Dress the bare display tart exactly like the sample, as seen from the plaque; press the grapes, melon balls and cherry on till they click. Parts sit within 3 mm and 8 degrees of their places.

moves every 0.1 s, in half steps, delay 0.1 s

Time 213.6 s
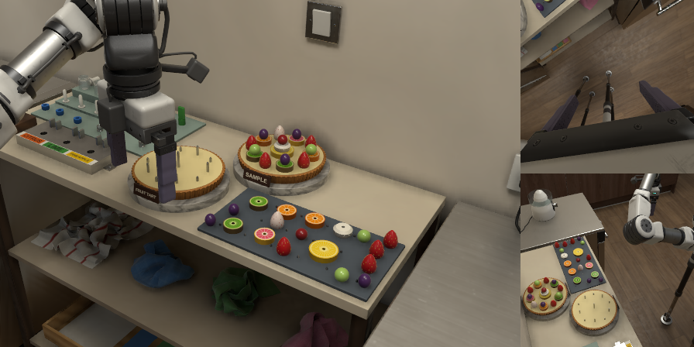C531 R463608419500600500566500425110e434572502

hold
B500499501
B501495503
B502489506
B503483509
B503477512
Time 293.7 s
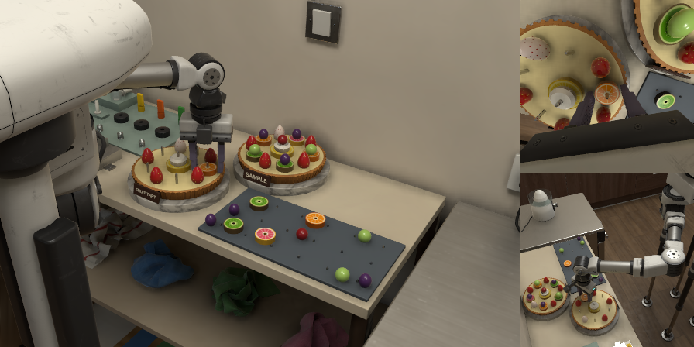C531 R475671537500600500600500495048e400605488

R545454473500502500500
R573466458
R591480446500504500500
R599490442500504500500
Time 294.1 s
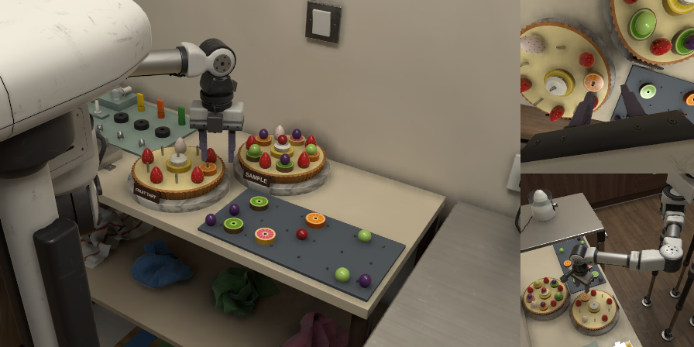C531 R483663533500600500600500495048e404601489

R600496440500504500500
R600500440500504500500
R598504439500504500500
R597506441500504500500
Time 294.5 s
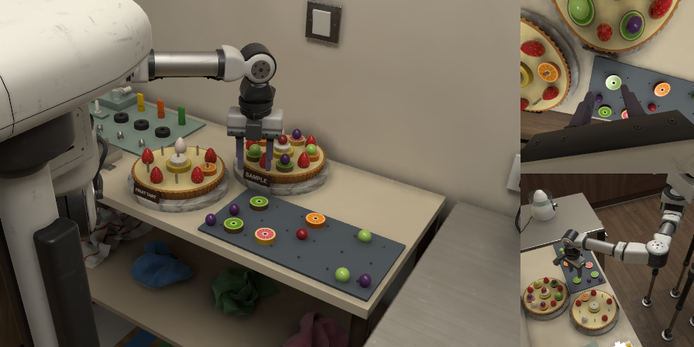C531 R501661522500600500600500492048e418599493

R597510441500504500500
R595516444498504499500
R588524447498504499500
R565532462500504500500e559528499
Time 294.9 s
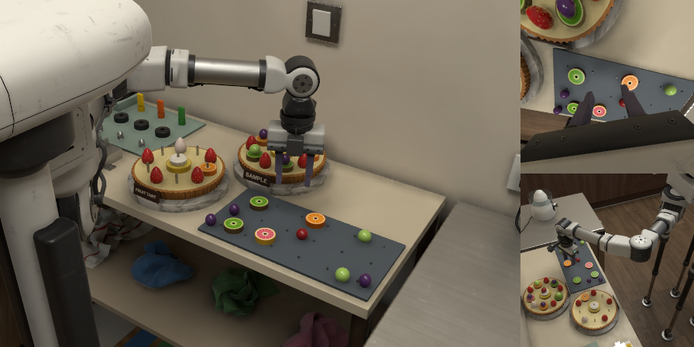C531 R524663509500600500599500489048e435600495

R540536477e540526499
R517530490
R505518496
R500508500
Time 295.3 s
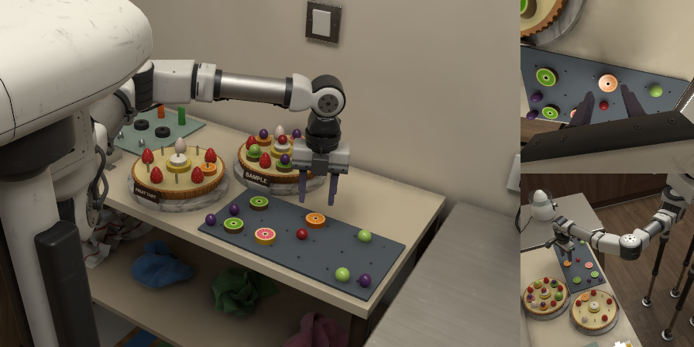C531 R533670504499600500599501487048e444605495

hold
hold
hold
hold
R500514500
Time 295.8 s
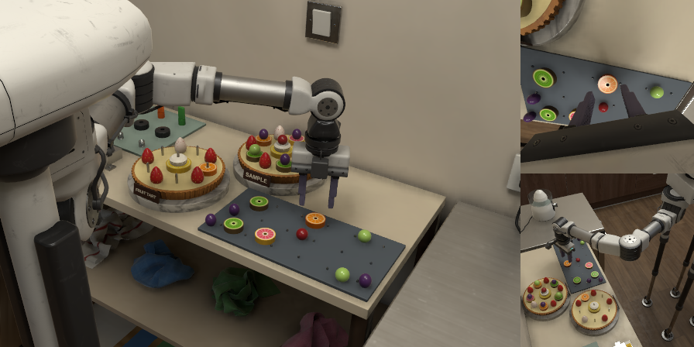C531 R534671504500600500599500487048e444605495

R501530498
R501544498
R500546500
R500536500
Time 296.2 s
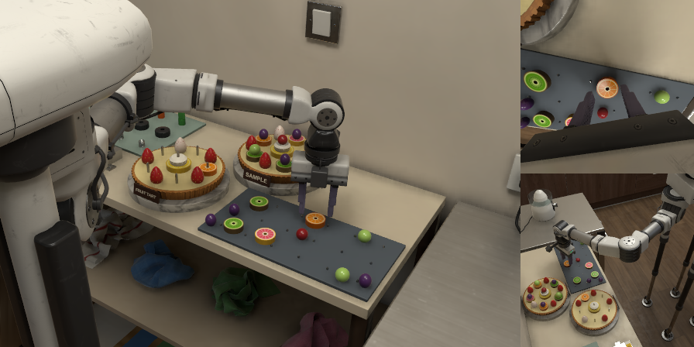C531 R534678503500600500599500487048e445608495

R500520500
R500508500
hold
hold
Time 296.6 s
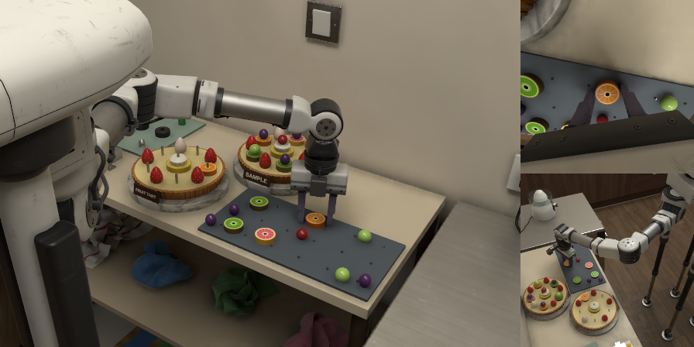C531 R534681503500600500599500487048e445610495

R500500500500502500480
hold
R500500500500500500500
hold
hold
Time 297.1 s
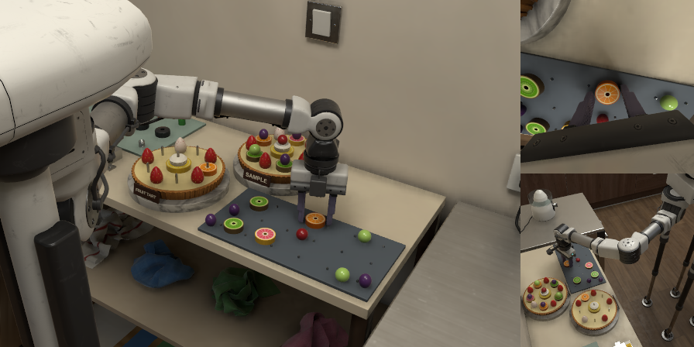C531 R534682503500600500599500486048e445610495

hold
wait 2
R500482500
R498462503
R481436514500502500500
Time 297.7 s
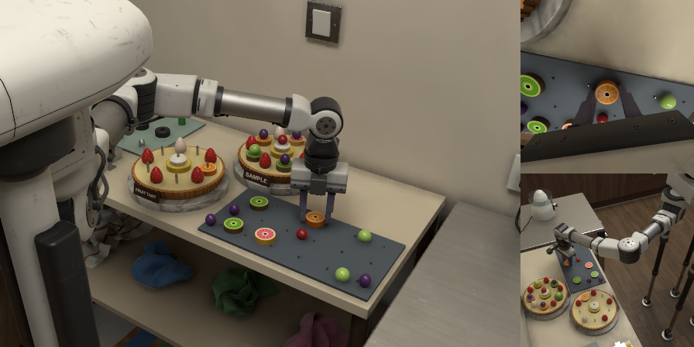C531 R534679504500600500599500487040e445610495

R460422526
R437424539500502500500
R421438547500502500500
R412456553500504500500
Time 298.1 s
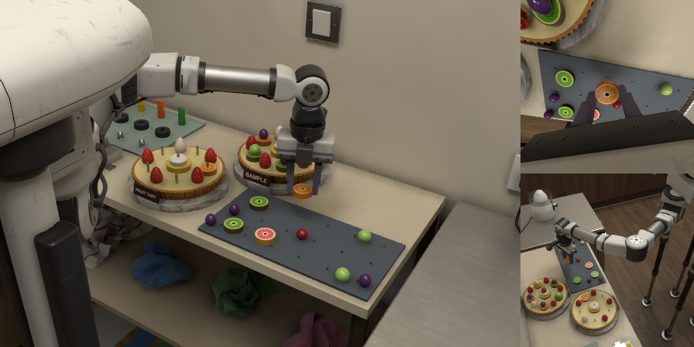C531 R524665509500600500599500485040e437602496

R408466558
R406476559
R405482560499502502500
R405486560
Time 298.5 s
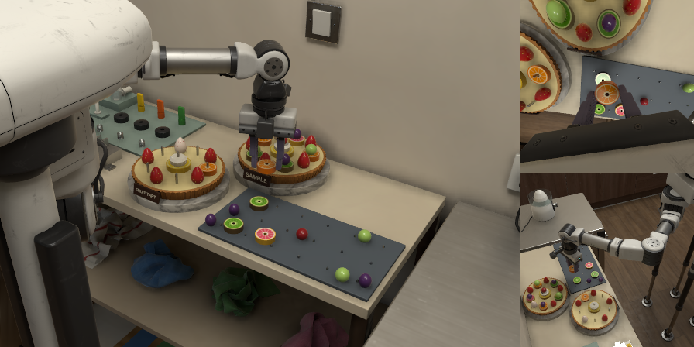C531 R505658520500600500599500484040e421598494

R405490560500502500500
R403492559500502500500
R403496559500504500500
R403498559
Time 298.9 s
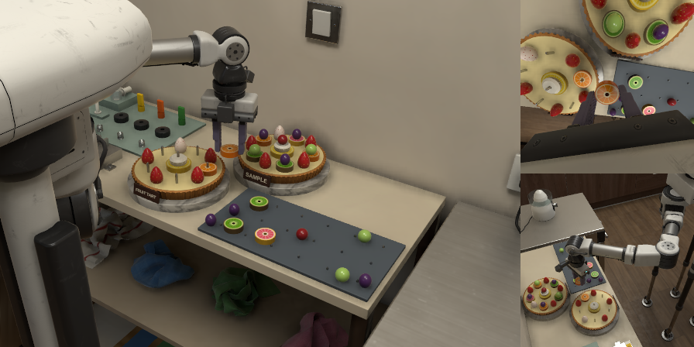C531 R485656532500600500598500482040e407598490

R405500560
R403500559502502501500
R403502559
R406506559500502500500
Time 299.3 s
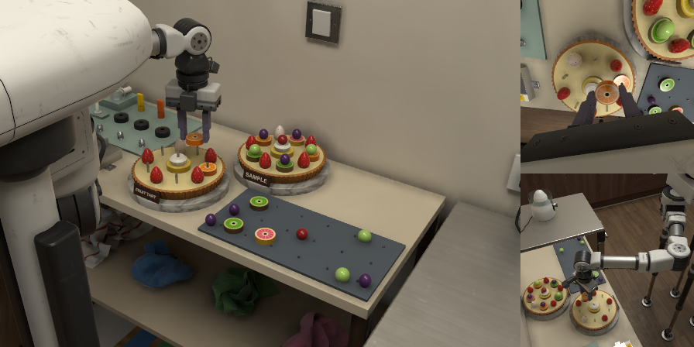C531 R467656543500600500598500480040e397598486

R412508556500502500500
R430514544
R452516530502502501500
R476516513
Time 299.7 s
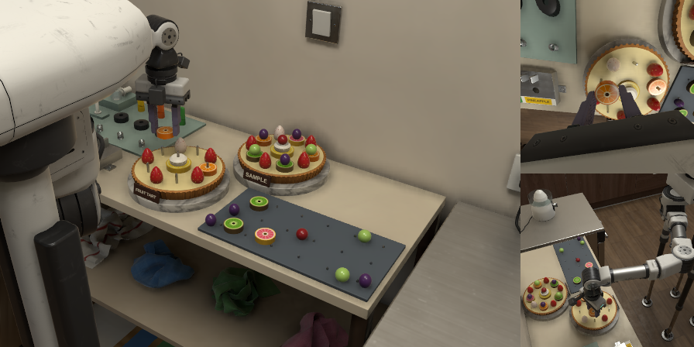C531 R448658554501600500598499479040e392600484

R492514504
hold
hold
hold
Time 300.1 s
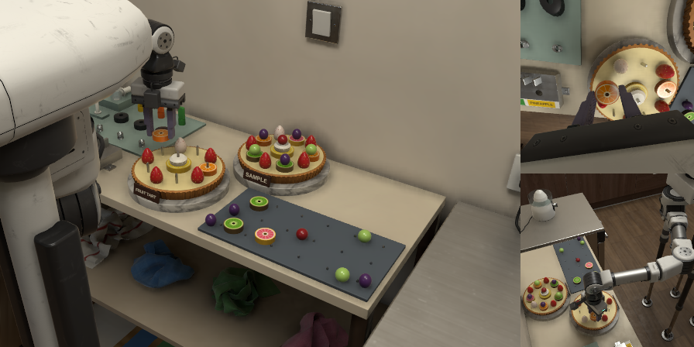C531 R446660555500600500598500478040e392601484

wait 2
R500514500
R501526498
R501532498
R500530500
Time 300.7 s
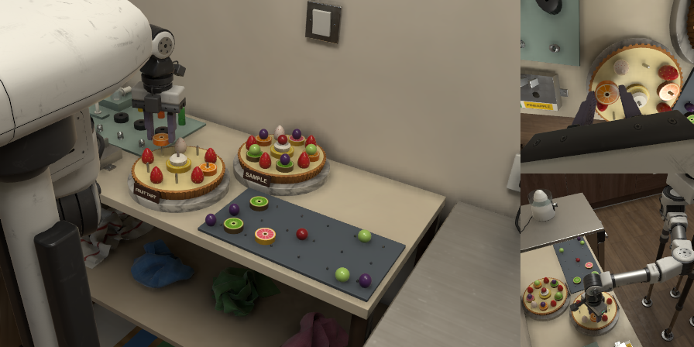C531 R447664555500600500598500478040e392603484

R500534500
R500538500
R500530500
R500516500
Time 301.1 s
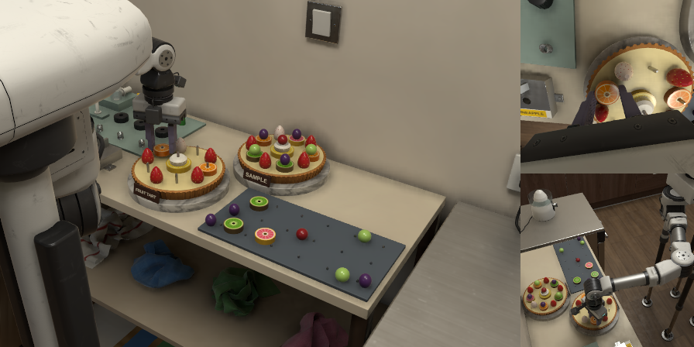C531 R446671555500600500598500478040e392606484

R501506498
hold
hold
R500502500500500500510
R500502500500500500507
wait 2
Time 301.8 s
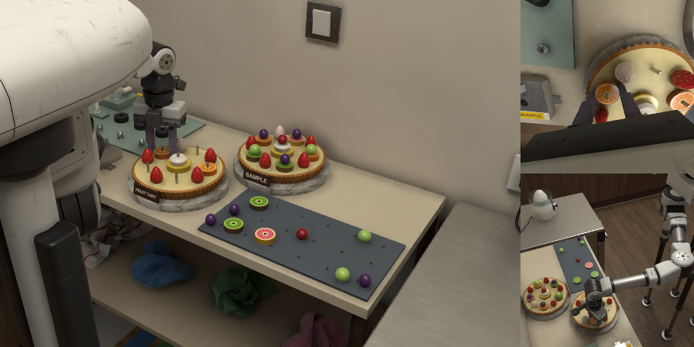C531 R446672555500600500598500478040e392607484

hold
hold
R500496500
R500482500
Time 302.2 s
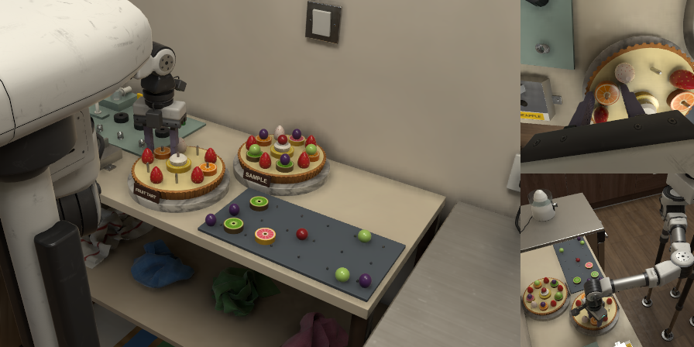C531 R446672555500600500598500478047e392607484

R504462498
R523446484
R548442470
R573456451e518484510
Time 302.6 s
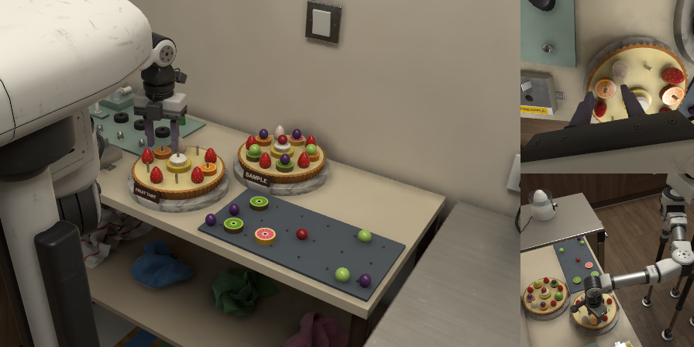C531 R447667555500600500598500478047e392604484

R590472441e522488510
R596488435e529496515
R596494435e535496517
R599498435498500499500e539496517
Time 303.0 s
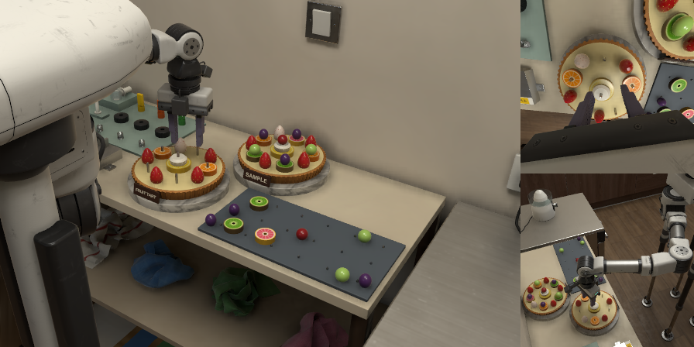C531 R465659543500600501598500478047e396601486

R597504434
R599508435
R596514435
R592524437
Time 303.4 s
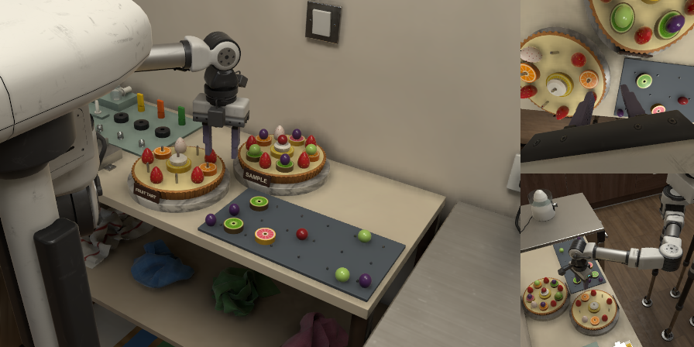C531 R485659530500600500598500478047e405600490

R583534443
R560544459
R535544478
R513534492
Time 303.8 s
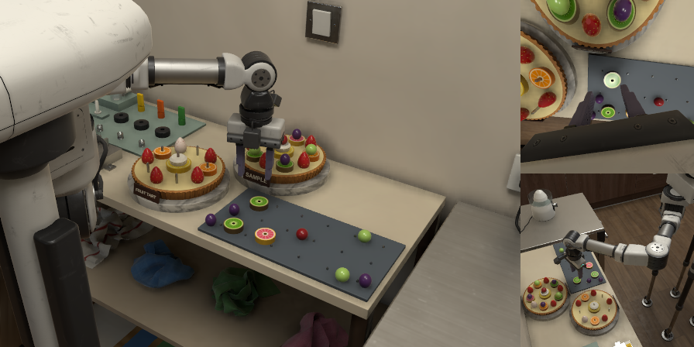C531 R501665520500600500598500478047e416603493

R502520497
R500508500
hold
hold
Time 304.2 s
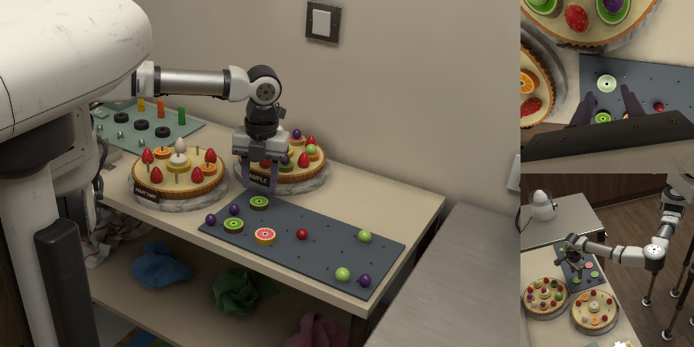C531 R504671518500600500598500478047e418605494

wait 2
R499516502
R499532502
R499546502
R500546500
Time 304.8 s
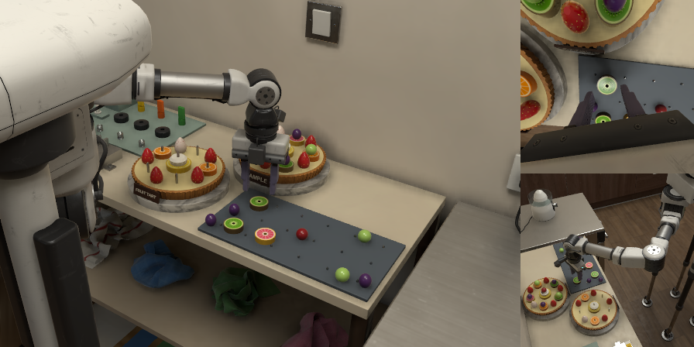C531 R504674518500600500598500478047e418607494

R500536500
R501520498
R501508498
R500502500
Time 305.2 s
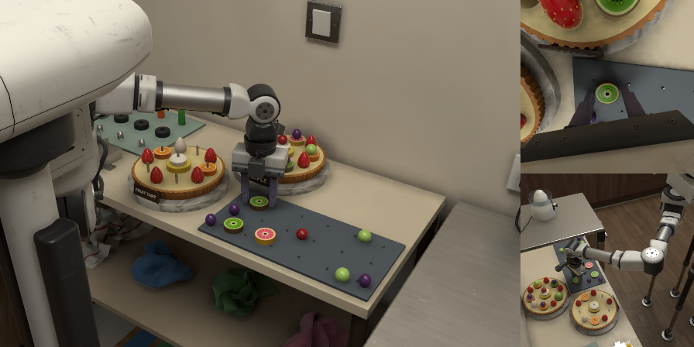C531 R504681518500600500598500478047e418610494

hold
R500500500500500500480
hold
hold
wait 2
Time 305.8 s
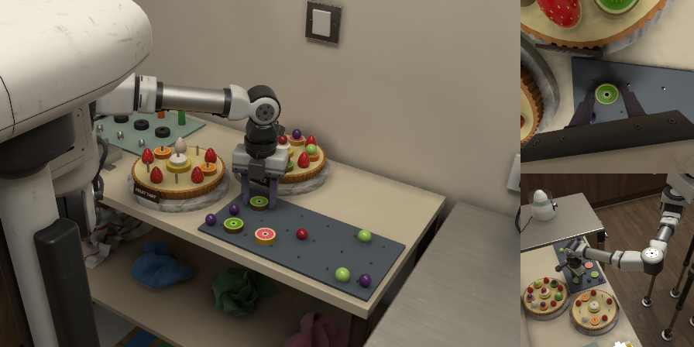C531 R504682518500600500598500478042e418610494

hold
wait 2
R500482500
R496460502
R481432506
